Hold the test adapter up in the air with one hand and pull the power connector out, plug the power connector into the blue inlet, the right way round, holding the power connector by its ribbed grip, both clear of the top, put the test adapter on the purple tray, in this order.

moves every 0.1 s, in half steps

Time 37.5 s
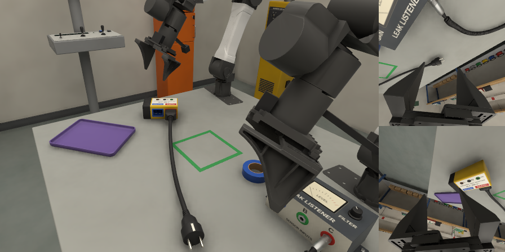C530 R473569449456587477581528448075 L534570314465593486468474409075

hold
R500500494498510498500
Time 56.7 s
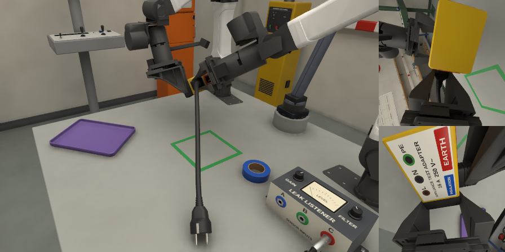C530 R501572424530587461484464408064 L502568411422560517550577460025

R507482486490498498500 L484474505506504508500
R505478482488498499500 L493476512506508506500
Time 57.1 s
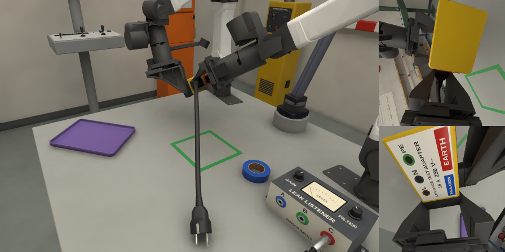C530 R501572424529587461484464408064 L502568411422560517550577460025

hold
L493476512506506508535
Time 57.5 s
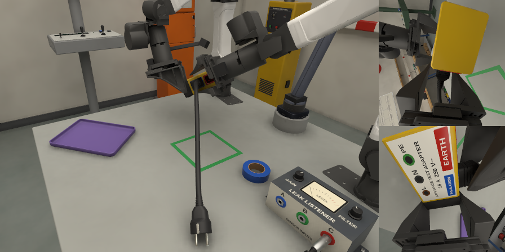C530 R501572424529587461484464408064 L502568411421559518549578460060

L538450502
L572432497
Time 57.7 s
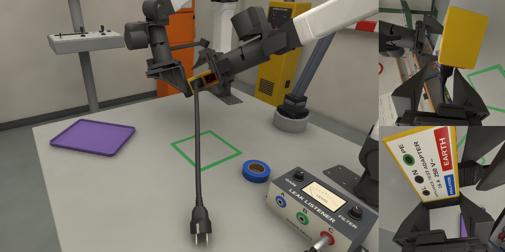C530 R501572424529587461484464408064 L505563411420557520547579461060

L596430494
L596440490
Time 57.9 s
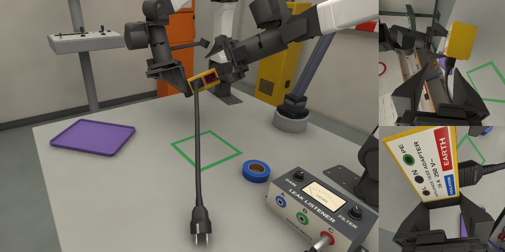C530 R501572424529587461484464408064 L512557411420556522545580461060

L578462487
L557478486
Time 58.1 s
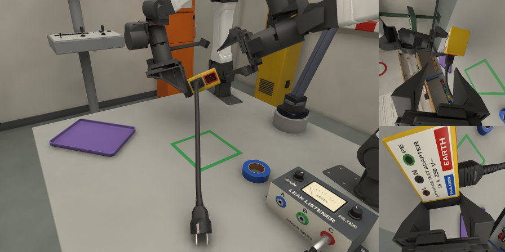C530 R501572424529587461484464408064 L521552410420556522545580461060

L534490491
hold
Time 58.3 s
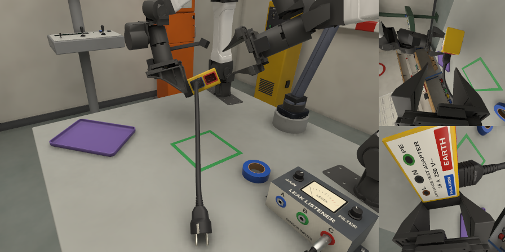C530 R501572424529587461484464408064 L523552410421557522546579460060

hold
hold
R475478471492496508500
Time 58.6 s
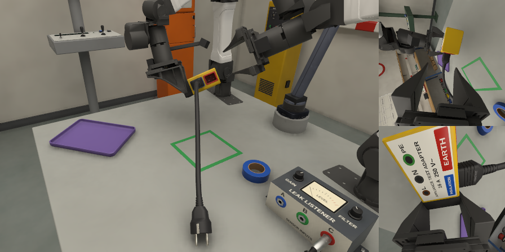C530 R501572424529587461484464408064 L523552410421557521546579460060

R440476454497494522500
R399474434500492536500
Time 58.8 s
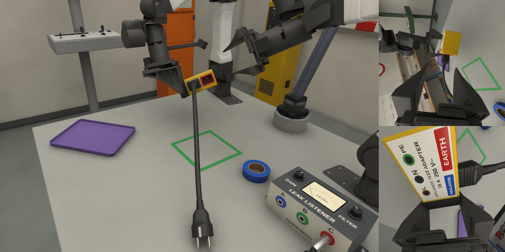C530 R498572423526589463487465407064 L523552410421557521546579460060

R375474423502492544500
R362476416504492548500
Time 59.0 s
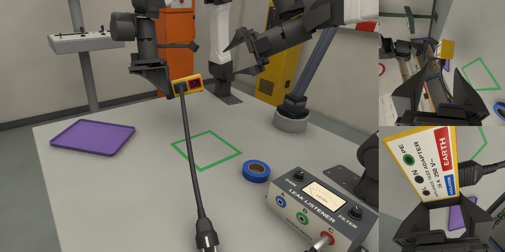C530 R484571417511594468496468405064 L523552410421557521546579460060

R358476412506490550500
R358476410506490550500
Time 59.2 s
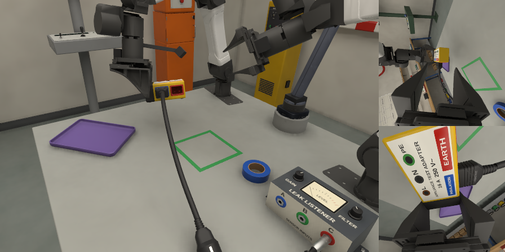C530 R470570411496596474503474404064 L523552410421557521546579460060

R358476410506490550500
R360478414506490550500
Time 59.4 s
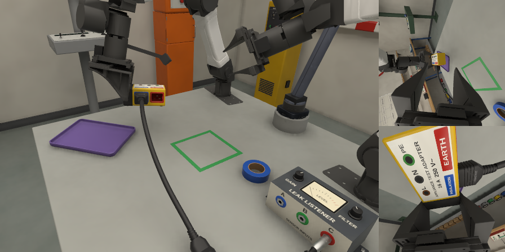C530 R456570404481596478510480403064 L523552410421557521546579460060

R364484418508490550500
R383494427506492542500
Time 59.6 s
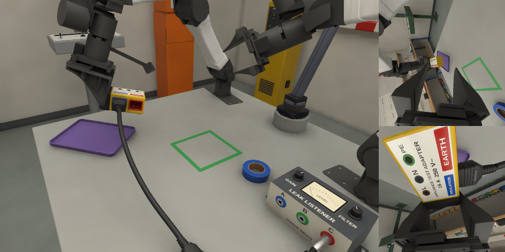C530 R446569399470593481515485402064 L523552410421557521546579460060

R407506440505494530500
R444512460501496516500
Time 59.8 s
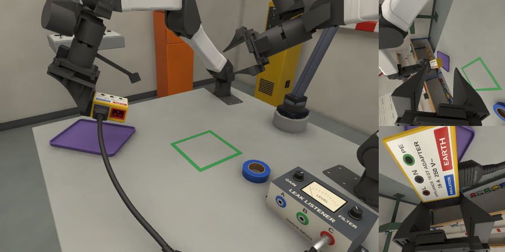C530 R435571393459590484518491402064 L523552410421557521546579460060

R473508475496498506500
R491492484
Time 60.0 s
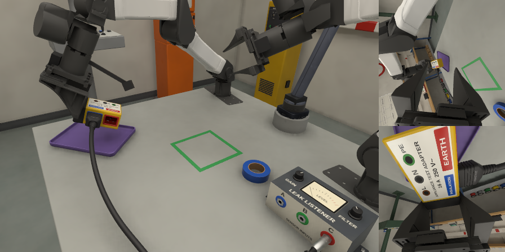C530 R431575391458590487519495402064 L523552410421557521546579460060

hold
hold
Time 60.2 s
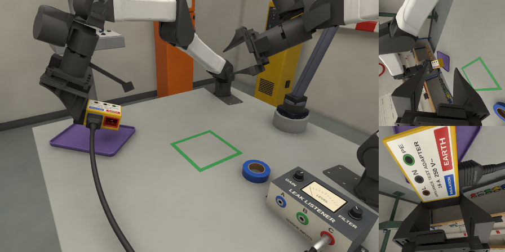C530 R431575391458590486520494402064 L523552410421557521546579460060

hold
hold
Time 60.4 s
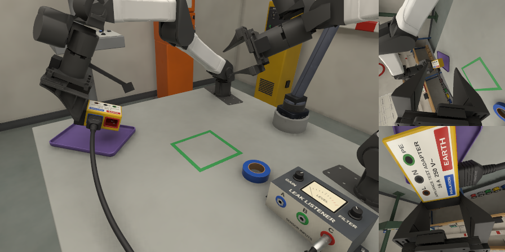C530 R431576391458590486520494402064 L523552410421557521546579460060

R490490492492498504500
R488502497490496502500
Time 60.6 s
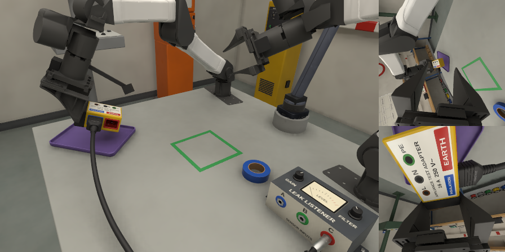C530 R430578391458590486520495402064 L523552410421557521546579460060

R490516494492496500500
R490512494492500500500
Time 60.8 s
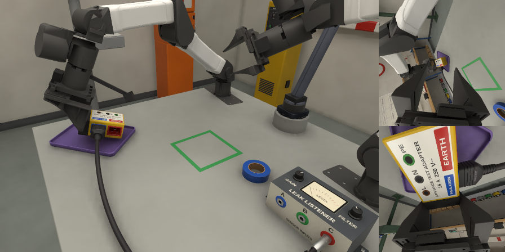C530 R431584392462592487521495402064 L523552410421557521546579460060

R484490489490500504500
R482486489490500504500
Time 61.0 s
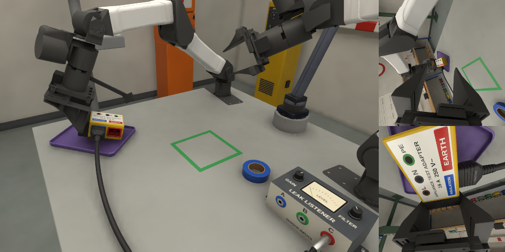C530 R430584392462592487521495402064 L523552410421557521546579460060

R484486489490500504500
hold
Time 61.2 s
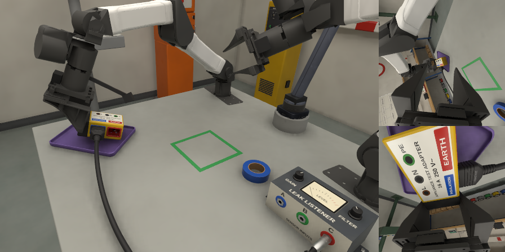C530 R430584392462591486521494402064 L523552410421557521546579460060

R486488491490500506500
hold
